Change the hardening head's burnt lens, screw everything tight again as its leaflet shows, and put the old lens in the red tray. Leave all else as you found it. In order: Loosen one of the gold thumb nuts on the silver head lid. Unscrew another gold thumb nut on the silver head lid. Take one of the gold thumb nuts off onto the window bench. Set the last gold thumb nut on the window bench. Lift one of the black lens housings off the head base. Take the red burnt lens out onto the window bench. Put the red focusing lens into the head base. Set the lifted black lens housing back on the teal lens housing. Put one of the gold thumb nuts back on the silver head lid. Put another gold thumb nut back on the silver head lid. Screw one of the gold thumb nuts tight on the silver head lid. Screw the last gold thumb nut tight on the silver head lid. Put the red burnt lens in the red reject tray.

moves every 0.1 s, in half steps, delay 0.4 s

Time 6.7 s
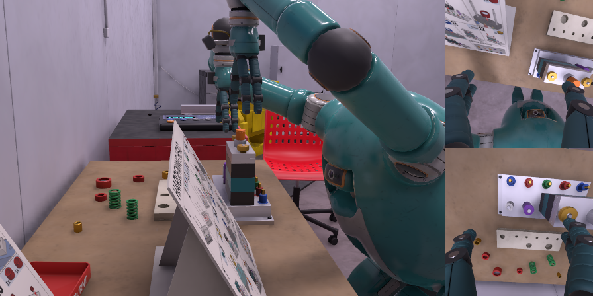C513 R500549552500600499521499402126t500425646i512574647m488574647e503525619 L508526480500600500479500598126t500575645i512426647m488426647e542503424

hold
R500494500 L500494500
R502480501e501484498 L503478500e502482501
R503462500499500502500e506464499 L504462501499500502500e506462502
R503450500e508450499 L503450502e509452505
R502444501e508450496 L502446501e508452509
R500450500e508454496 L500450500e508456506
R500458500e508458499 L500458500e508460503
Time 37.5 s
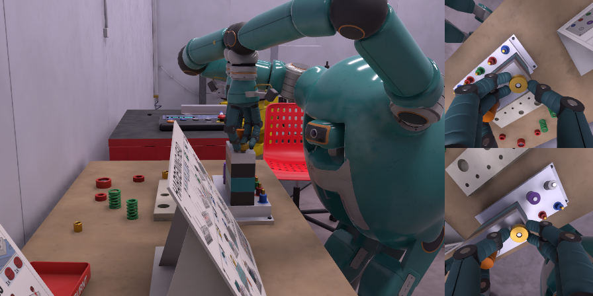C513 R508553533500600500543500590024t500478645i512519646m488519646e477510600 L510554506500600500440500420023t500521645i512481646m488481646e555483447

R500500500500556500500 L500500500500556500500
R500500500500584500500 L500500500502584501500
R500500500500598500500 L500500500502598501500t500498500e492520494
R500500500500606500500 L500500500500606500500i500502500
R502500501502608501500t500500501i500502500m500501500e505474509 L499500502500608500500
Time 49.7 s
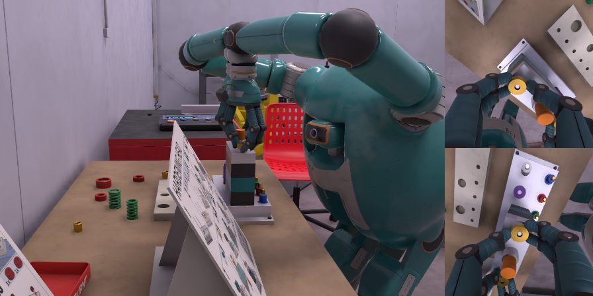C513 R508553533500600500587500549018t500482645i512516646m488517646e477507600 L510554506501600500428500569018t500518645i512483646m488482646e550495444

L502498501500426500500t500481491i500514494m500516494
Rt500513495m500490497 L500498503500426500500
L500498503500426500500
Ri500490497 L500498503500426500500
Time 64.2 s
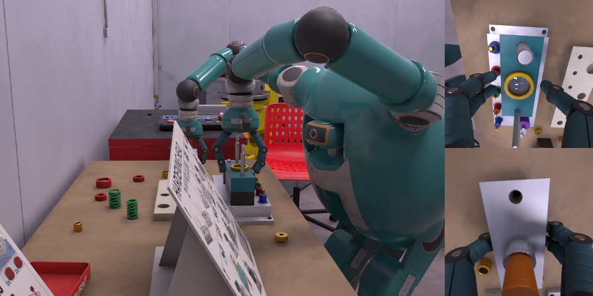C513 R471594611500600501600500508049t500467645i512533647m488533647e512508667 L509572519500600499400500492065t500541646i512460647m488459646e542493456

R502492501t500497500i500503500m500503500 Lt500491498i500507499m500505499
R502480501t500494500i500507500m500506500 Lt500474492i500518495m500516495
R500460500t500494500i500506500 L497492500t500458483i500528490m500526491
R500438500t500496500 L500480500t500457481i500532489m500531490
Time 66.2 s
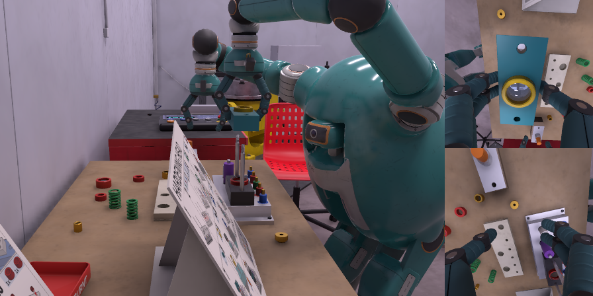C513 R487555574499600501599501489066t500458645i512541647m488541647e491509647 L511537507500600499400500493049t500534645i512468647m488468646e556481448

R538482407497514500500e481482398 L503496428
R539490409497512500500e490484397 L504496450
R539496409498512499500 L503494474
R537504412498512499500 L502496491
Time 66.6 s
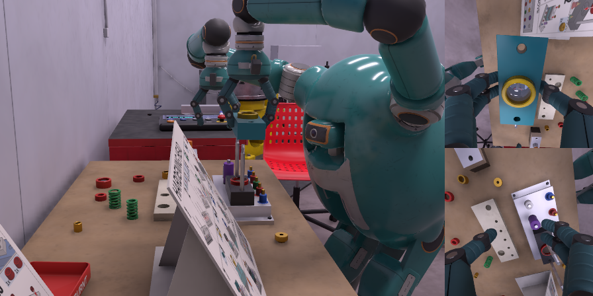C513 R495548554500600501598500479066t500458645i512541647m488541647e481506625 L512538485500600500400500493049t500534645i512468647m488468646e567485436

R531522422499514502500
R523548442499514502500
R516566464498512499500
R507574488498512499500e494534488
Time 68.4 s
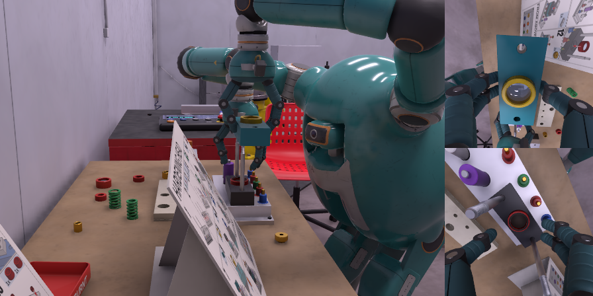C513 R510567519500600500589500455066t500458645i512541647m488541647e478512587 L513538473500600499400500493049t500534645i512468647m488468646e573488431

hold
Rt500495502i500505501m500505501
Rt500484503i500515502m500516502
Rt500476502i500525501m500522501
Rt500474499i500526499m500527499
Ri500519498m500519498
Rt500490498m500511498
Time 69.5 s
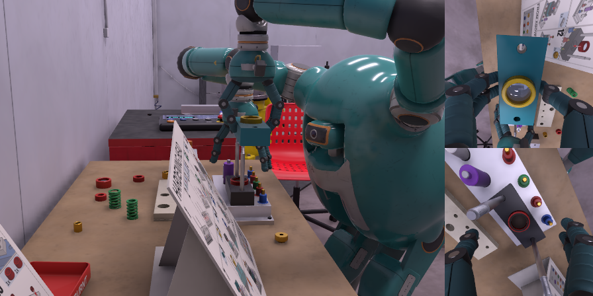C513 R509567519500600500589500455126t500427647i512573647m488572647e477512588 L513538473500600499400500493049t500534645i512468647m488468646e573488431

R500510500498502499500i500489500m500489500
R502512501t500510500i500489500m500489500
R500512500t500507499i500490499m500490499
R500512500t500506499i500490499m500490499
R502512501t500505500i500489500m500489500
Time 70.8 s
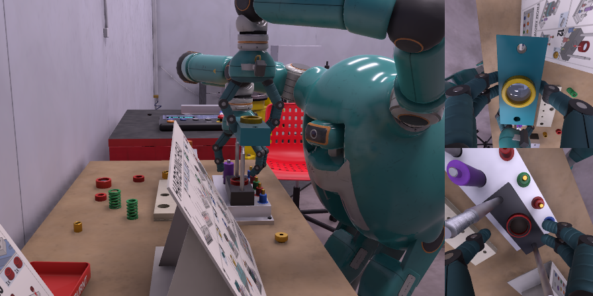C513 R510573519501600499589499454072t500450646i512539641m488538641e477516588 L513538473500600499400500493049t500534645i512468647m488468646e573488431

R500512500t500503495
R501510498t500502495
R501510498t500503496i500501500
R500512500t500501501i500498499m500498499
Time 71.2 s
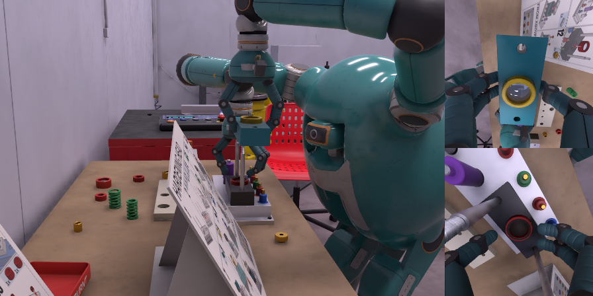C513 R510575519501600499589499454053t500462638i512532632m488532632e477517588 L513538473500600499400500493049t500534645i512468647m488468646e573488431

R500512500t500500502i500500499m500500499
R502510501t500501500m500499500
R502506501t500504497i500498499m500497499
Rt500507497i500492500m500493500
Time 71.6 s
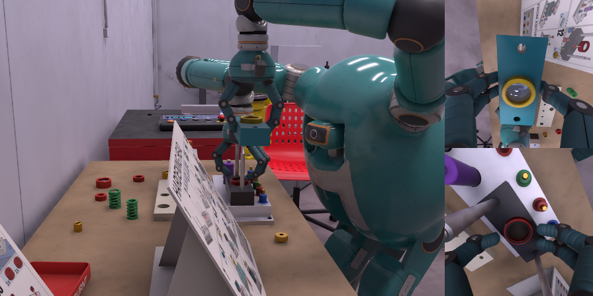C513 R510578519501600499589499454049t500466631i512531631m488531631e477519587 L513538473500600499400500493049t500534645i512468647m488468646e573488431

Rt500511498i500490500m500495500
Rt500506500i500496501m500496501
R500500500t500499500i500496501m500495501
Rt500500499i500498500m500499500
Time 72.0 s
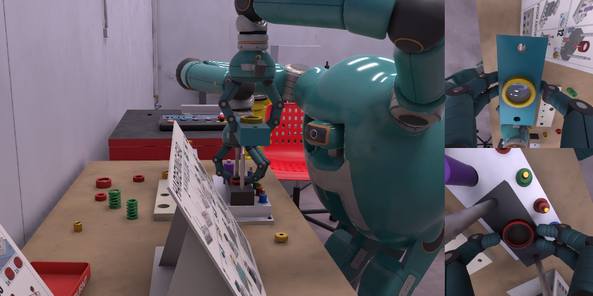C513 R510580519501600499589499454046t500467631i512531630m488530630e476520587 L513538473500600499400500493049t500534645i512468647m488468646e573488431

Rt500503498i500497498m500497498
Rt500507497i500496497m500497497 Lt500459483i500534487m500533488
Rm500496498
Rt500508498i500494498m500494498
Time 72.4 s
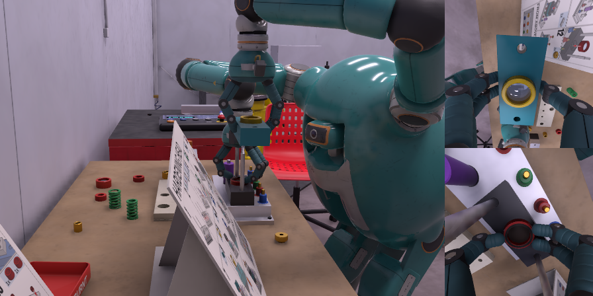C513 R510580519501600499589499454036t500472630i512524631m488525631e476520588 L513538473500600499400500493049t500534645i512468647m488468646e573488431

Rt500507498
hold
R500498500i500493498
R500486500
R500468500
R500446500
R500426500
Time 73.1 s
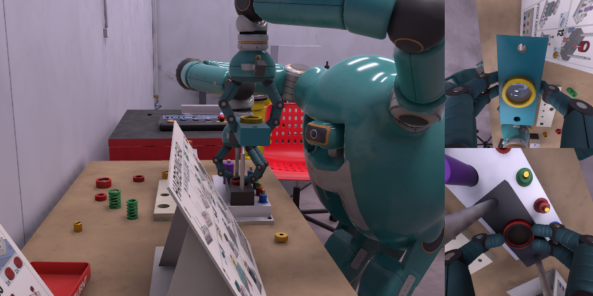C513 R510580519501600499589499454036t500472630i512525631m488525631e476520587 L513538473500600499400500493049t500534645i512468647m488468646e573488431

R499418502e509450502
R499418502e509450505
R493434502e508464503
R482454506501502498500e503478512
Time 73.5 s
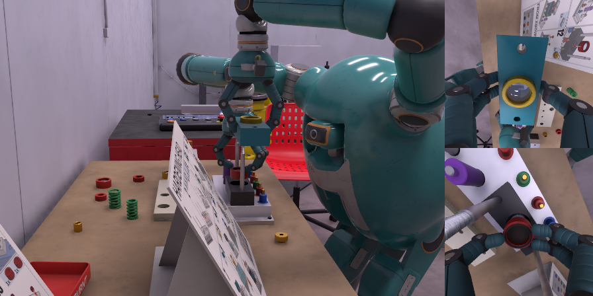C513 R510571519501600499589499454035t500472630i512524631m488524631e477516588 L513538473500600499400500493049t500534645i512468647m488468646e573488431

R456480514501504498500
R433504520500504500500
R419526525500506500500
R412532527500508500500
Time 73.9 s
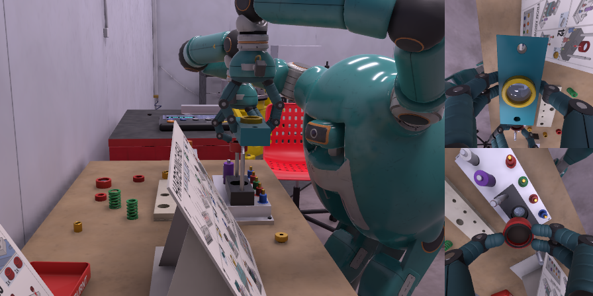C513 R508556520501600499589499454035t500472630i512524631m488524631e478507589 L513538473501600499400501493049t500534645i512468647m488468646e573488431

R409536527502508501500
R409536527500508503500
R409536527499508502500e498516532
R410536526500508500500
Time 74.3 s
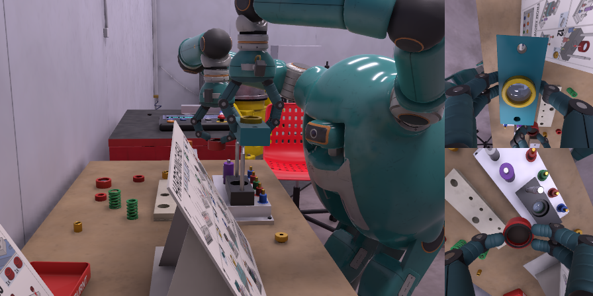C513 R493557524502600499587498450035t500472630i512524631m488524631e477509596 L513538473500600499400500493049t500534645i512468647m488468646e573488431

R410534526502508501500
R409536527500508503500
R409536527499508502500
R409536527499508502500
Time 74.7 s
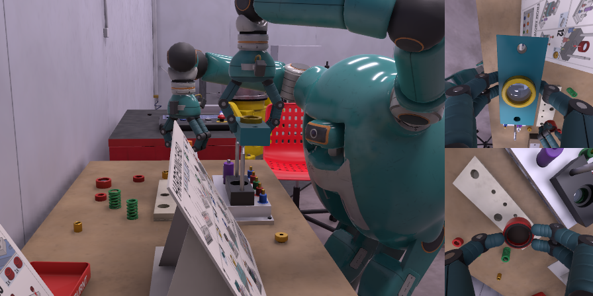C513 R472565530501600499583499445035t500472630i512524631m488524631e476514605 L513538473500600499400500493049t500534645i512468647m488468646e573488431

R412536524500508503500
R419540522502510501500
R438552517500508500500e498520486
R459560513499506502500
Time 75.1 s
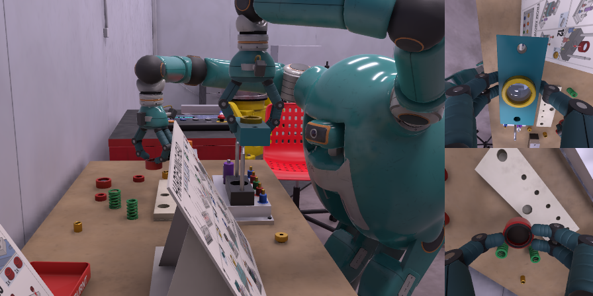C513 R452573536501600500580499440035t500472630i512524631m488524631e476519608 L513538473500600499400500493049t500534645i512468647m488468646e573488431

R479552507
R493536502500502503500
R500516500
hold
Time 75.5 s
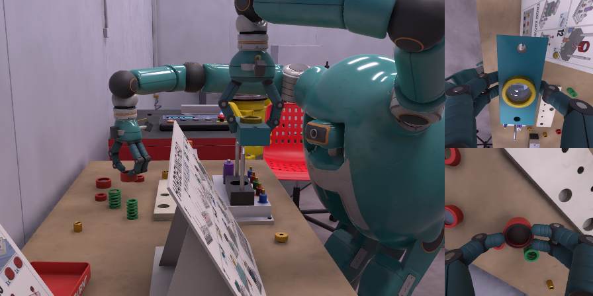C513 R436584541501600500576499435035t500472630i512524631m488524631e475524605 L513538473500600499400500493049t500534645i512468647m488468646e573488431

hold
hold
R500512500
R500524500503500500500
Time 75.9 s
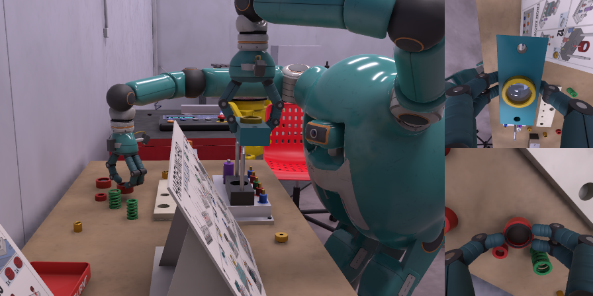C513 R434591541500600500575500434035t500472630i512524631m488524631e475528604 L513538473500600499400500493049t500534645i512468647m488468646e573488431

R501524498
R501516498502500501500
R502510501
Rt500506498i500495498m500496498
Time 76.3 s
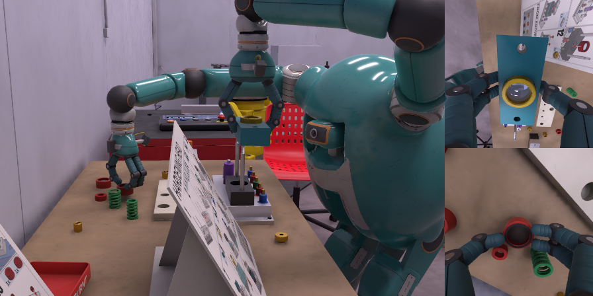C513 R434592541500600500575500434035t500472630i512524631m488524631e475528604 L513538473500600499400500493049t500534645i512468647m488468646e573488431

Rt500502499i500498499m500499499
Rt500499500i500501500m500501500
Rt500498500i500502500m500502500
R499500502t500496500i500504500m500504500
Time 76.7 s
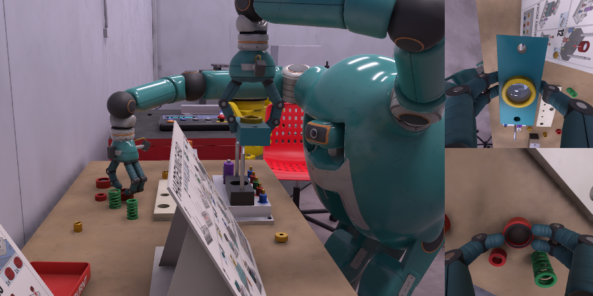C513 R434595541499600502575501434035t500472630i512524631m488524631e475530603 L513538473500600499400500493049t500534645i512468647m488468646e573488431

R499488502t500495500i500505500m500505500
R499474502i500506500m500505500
R493458509t500498500
R483448522500502500500
R466460542500504500500t500501500m500501500
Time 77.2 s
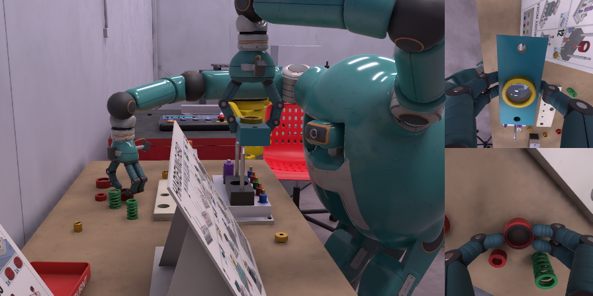C513 R434596541500600502575501434039t500470630i512526631m488526630e475530603 L513538473500600499400500493049t500534645i512468647m488468646e573488431

R454482558498508499500t500501500
R445494569498510499500e503492522
R444498570498508499500
R449498564499506502500
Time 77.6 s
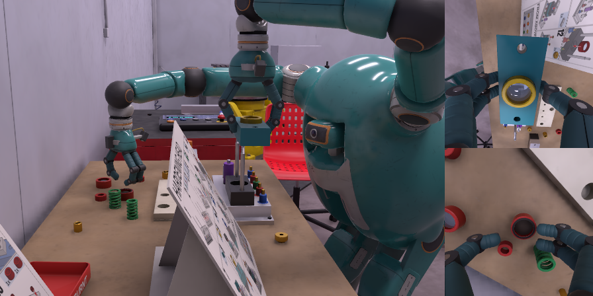C513 R432587544499600502575502434048t500466630i512531631m488531630e475526605 L513538473500600499400500493049t500534645i512468647m488468646e573488431

R459502552499506502500
R474510533
R488516516500502500500
R495512506
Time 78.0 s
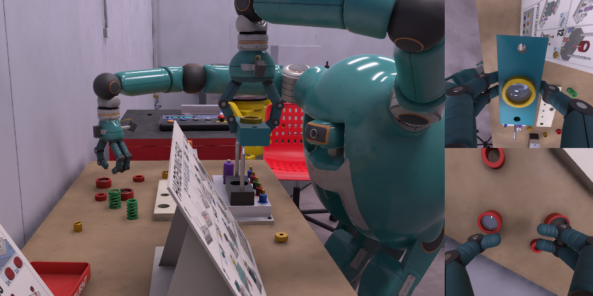C513 R421585558501600500571500429047t500467630i512532631m488531630e475525609 L513538473500600499400500493049t500534645i512468647m488468646e573488431

hold
hold
hold
R499508502
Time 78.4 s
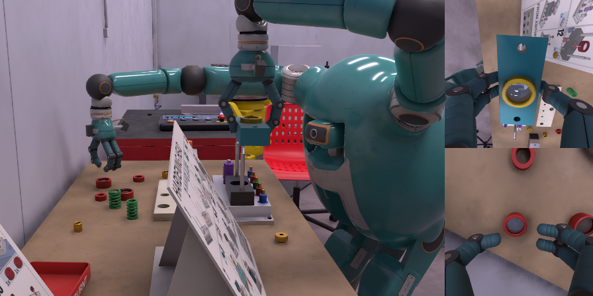C513 R414587566500600500568500427047t500467630i512532631m488531630e475526610 L513538473500600499400500493049t500534645i512468647m488468646e573488431

R499518502
R498528503498502499500
R496530502
R497528500
R499520502t500503500i500496500m500496500
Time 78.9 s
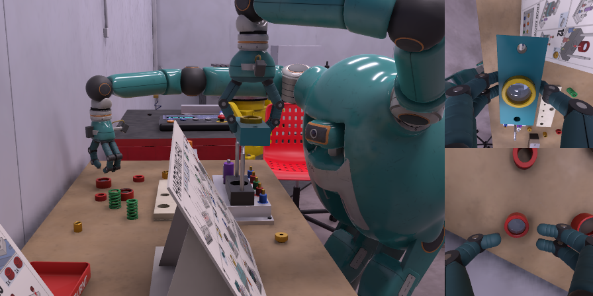C513 R414588566500600500568500427047t500467630i512532631m488531630e475527610 L513538473500600499400500493049t500534645i512468647m488468646e573488431

Rt500511500i500489500m500489500
R502502501t500501500i500499500m500499500
Rt500503500i500498500m500498500
Rt500499499i500499499m500499499
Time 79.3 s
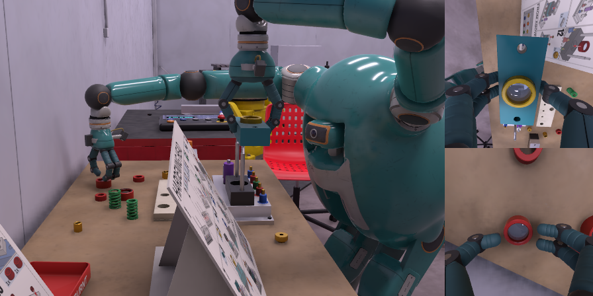C513 R413594566501600499568499426047t500467630i512532631m488531630e475530609 L513538473500600499400500493049t500534645i512468647m488468646e573488431

R500500500t500503499i500495499m500496499
Rt500504499i500495499m500495499
Rt500504499i500495499
R500498500t500505498i500495498m500495498
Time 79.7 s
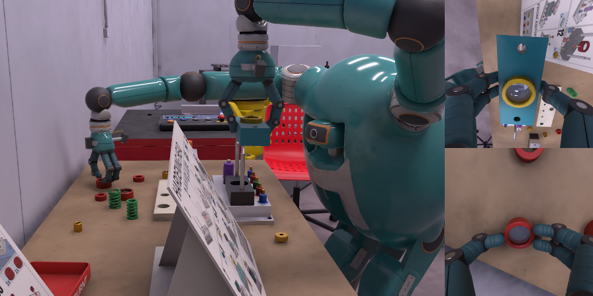C513 R413595567501600499568499426038t500472630i512527631m488527631e475531609 L513538473500600499400500493049t500534645i512468647m488468646e573488431

R500486500t500506498i500494498m500494498
R500468500
R508444496 Lt500459484m500533487
R520430491t500507497e502458517
R543432481500496500500i500494498m500494498
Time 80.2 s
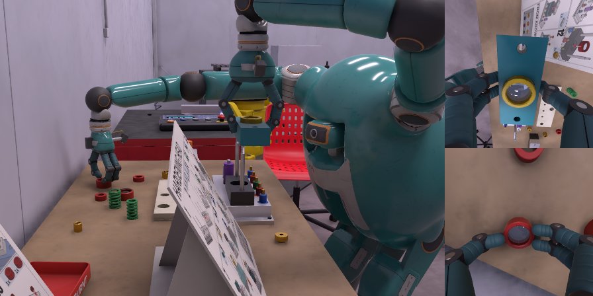C513 R413595567501600499568499426036t500473630i512525631m488525631e475531609 L513538473500600499400500493049t500534645i512468647m488468646e573488431

R565446470501492498500
R578460463501492498500
R588468457498492499500
R592472455498492499500
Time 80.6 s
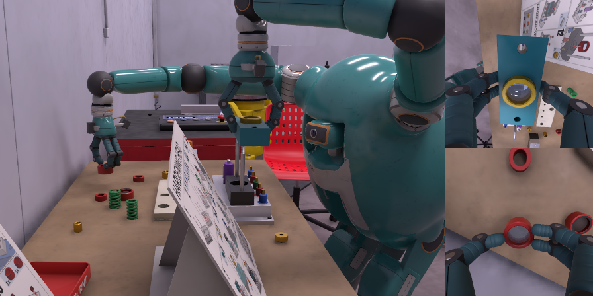C513 R416582565500600499568499427035t500472630i512525631m488525631e475525611 L513538473500600499400500493049t500534645i512468647m488468646e573488431

R592472455498492499500
R592472455501492498500e503480500
R590474457501492498500e500478490
R592472455500492497500
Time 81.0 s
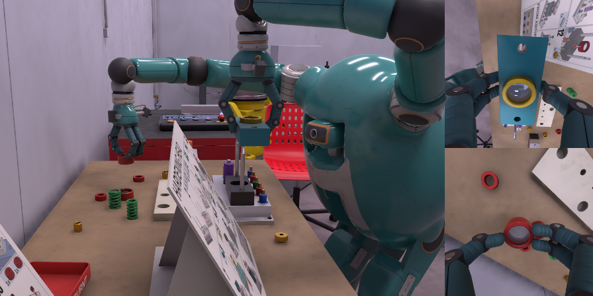C513 R434574556500600499573499431035t500472630i512525631m488525631e477520618 L513538473500600499400500493049t500534645i512468647m488468646e573488431

R592472455500492497500
R592472455498492499500
R590474457500492500500
R589472456500492500500
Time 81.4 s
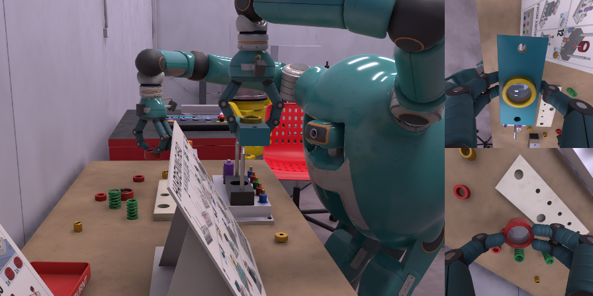C513 R455568546500600500577499436035t500472630i512525631m488525631e477516619 L513538473501600499400500493049t500534645i512468647m488468646e573488431

R590472454498492499500e499480453
R592474455500492497500e501476447
R589472456501492498500
R588472457500492500500
